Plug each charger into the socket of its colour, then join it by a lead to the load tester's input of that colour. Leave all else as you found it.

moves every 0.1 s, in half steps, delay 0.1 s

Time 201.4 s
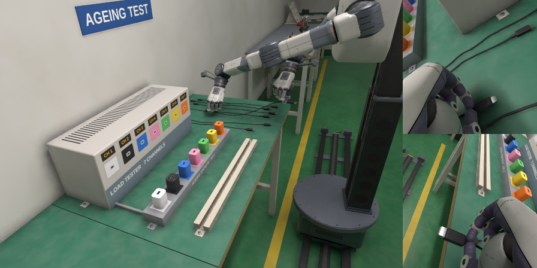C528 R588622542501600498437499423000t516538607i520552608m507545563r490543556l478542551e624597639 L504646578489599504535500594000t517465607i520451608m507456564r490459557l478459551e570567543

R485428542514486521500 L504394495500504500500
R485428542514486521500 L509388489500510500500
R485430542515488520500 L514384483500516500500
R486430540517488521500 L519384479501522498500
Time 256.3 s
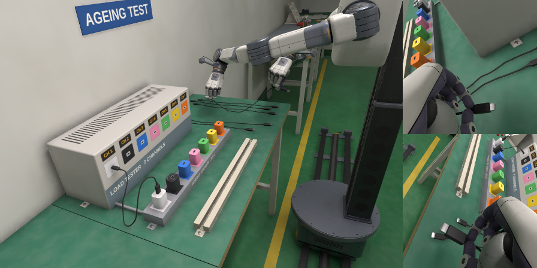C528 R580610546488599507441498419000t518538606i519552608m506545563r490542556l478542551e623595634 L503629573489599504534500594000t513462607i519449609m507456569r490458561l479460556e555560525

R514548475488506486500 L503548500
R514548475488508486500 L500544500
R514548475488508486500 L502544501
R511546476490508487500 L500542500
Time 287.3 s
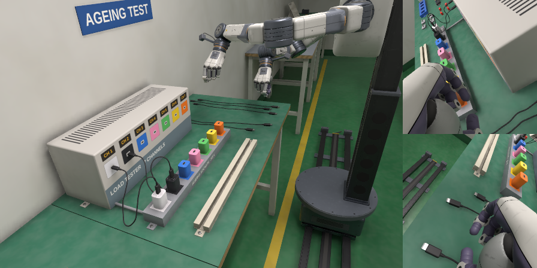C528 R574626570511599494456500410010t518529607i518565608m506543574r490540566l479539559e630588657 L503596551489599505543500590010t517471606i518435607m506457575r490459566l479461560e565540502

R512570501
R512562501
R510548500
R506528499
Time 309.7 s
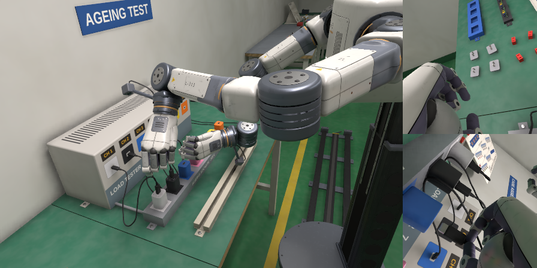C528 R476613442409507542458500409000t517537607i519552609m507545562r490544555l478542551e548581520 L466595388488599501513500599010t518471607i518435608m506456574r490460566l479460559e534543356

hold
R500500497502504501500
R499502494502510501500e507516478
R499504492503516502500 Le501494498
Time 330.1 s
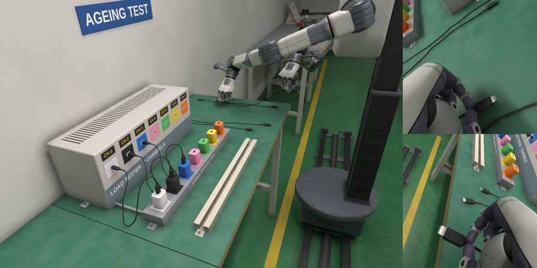C528 R599619569499600499433499425000t517535606i519549608m506545562r490543555l477542551e651608653 L519644607488599505542500591000t517465606i519451608m506456563r490458556l478458551e572568559

R480428545515490520500 L504390498500508500500t502486493i503513490
R480428545517490521500 L502384497500516500500t502484491i504515488r500499500e466440456
R481428544518490519500 L505382497498522499500t503481489i504517486l500500501e470436454
R481430544516490518500 L505380494498526499500t503479487i505518484m500500501e473434453
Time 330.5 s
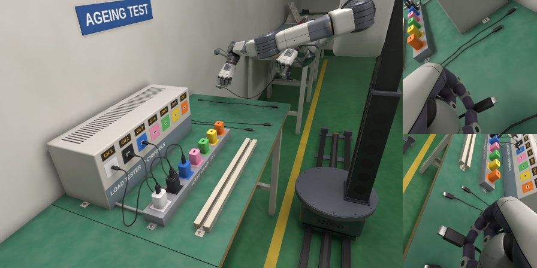C528 R595605579485598509439498421000t517535606i519549608m506545562r490543556l478542551e643601658 L520623607488599506547500588000t517465607i519451608m506455562r490458555l478458550e566558551

R482434542515490517500e457442542 L508382493500528497500t502482489i504517486e479438453
R484444536513492515500e460436548 L505394494501524498500t503480487i505518484e484444459
R488456529510494513500e470448538 L505416497500520500500
R492472519507496508500 L504446498500514500500t502482489i504516486
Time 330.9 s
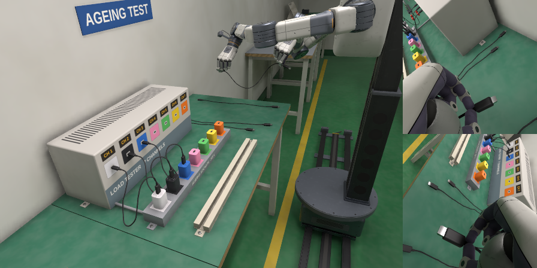C528 R591592587472594518444500417000t517535606i519549608m506545562r490543556l478542551e635590665 L521600606490599508562500579000t517465607i519451608m506455563r490457556l478458551e561546542

L501474498t502487493i503513490m500500499r500499499l500500499
Lt502488494i503511492
Ll501500500
L500500500
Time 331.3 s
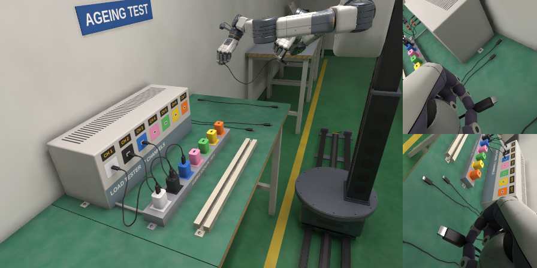C528 R590588590469593520446500416000t517535606i519549608m506545562r490543556l478542551e633587668 L522593606491599508566500575000t517465607i519451608m506455562r490456555l477458550e561542540

hold
hold
hold
hold
hold
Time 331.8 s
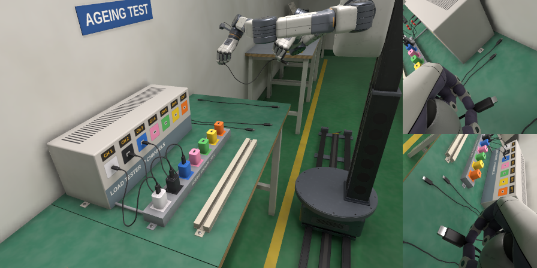C528 R590588590469593520446500416000t517535606i519549608m506545562r490543556l478542551e633587668 L522593606491599508566500575000t517465607i519451608m506455562r490456555l478458550e561542540

hold
hold
hold
hold
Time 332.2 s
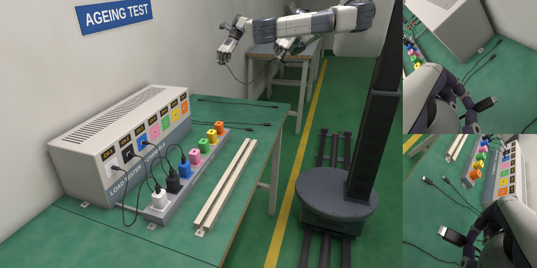C528 R590588590469593520446500416000t517535606i519549608m506545562r490543556l478542551e633587668 L522593606491599508566500575000t517465607i519451608m506455562r490456555l478458550e561542540

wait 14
B500501500
B500505502
B501513505
B501523509
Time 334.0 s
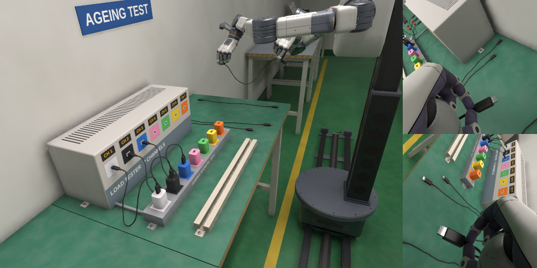C528 R590588589469593520446500416000t517535606i519549608m506545562r490543556l478542551e633587667 L521593605491599508566500575000t517465607i519451608m506455562r490456555l478458550e560542539

B500532512
B501540515
B502548518
B503555521
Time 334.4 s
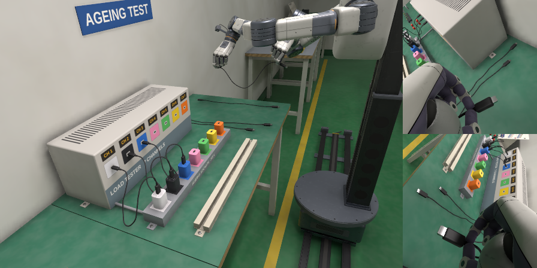C528 R584588574468593519449500414000t517535606i519549608m506545562r490543556l478542551e624587654 L515593588490599508564500577000t517465607i519451608m506455562r490456555l478458550e556542523

B504560523
B505564524
B507568526
B509569526
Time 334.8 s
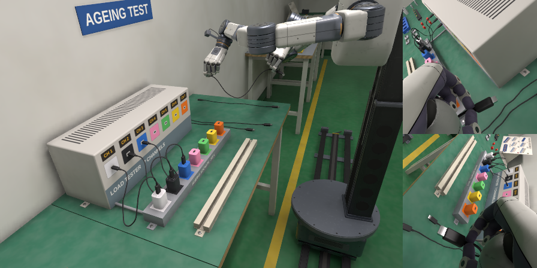C528 R572588545467593517455500411000t517535606i519549608m506545562r490543556l478542551e607587627 L503593554490599507558500581000t517465607i519451608m506455562r490456555l478458550e548542492

B510568526
B510567526
B511565525
B513562524
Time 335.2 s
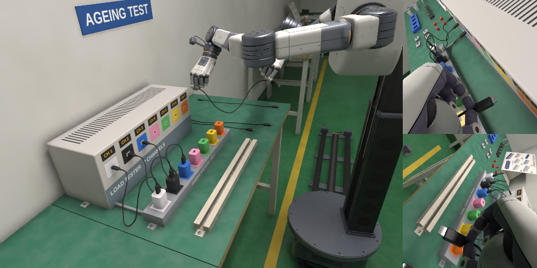C528 R559588510466593514462500408000t517535606i519549608m506545562r490543556l478542551e588587594 L489593513489599507552500586000t517465607i519451608m506455562r490456555l478458550e540542455

B513556522
B512550520
B511543517
B510535514
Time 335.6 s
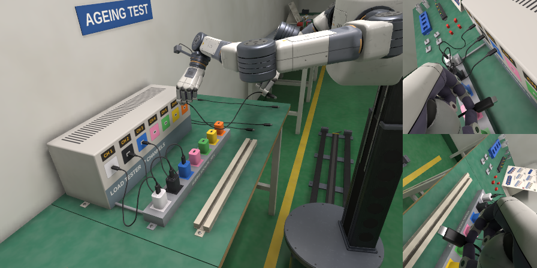C528 R548588480465593512468500405000t517535606i519549608m506545562r490543556l478542551e571587567 L479593478489599506546499589000t517465607i519451608m506455562r490456555l478458550e533542425

B508527511
B505518507
B502509504
hold
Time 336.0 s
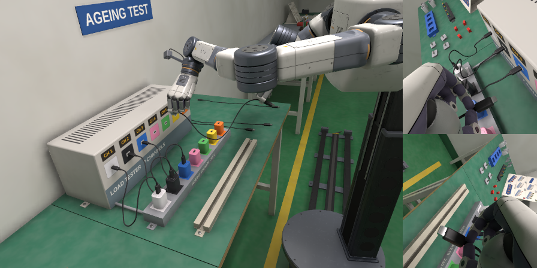C528 R543588465465593511471500404000t517535606i519549608m506545562r490543556l478542551e563587552 L474593461489599506543499590000t517465607i519451608m506455562r490456555l478458550e530542409

hold
hold
R498500499
hold
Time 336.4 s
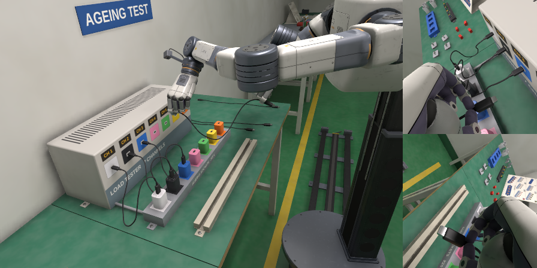C528 R544588465464593510472500404000t517535606i519549608m506545562r490543556l478542551e563587552 L474593461489599505542500591000t517465607i519451608m506455562r490456555l478458550e530542409

hold
hold
hold
hold
